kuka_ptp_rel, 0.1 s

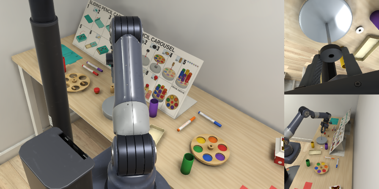R joints -51 58 51 0 95 0, 378 399 167, -25 -32 -91, 78 -63 1, 38. Torso joints 538. Base. Camera -310 -324 907, 59 50 -63, 69 -72 7

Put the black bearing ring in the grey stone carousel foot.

PTP_REL {A1 0.06, A2 -0.28, A3 0.71, A4 -0.02, A5 -0.43, A6 -0.05}
GRIP(31.6)
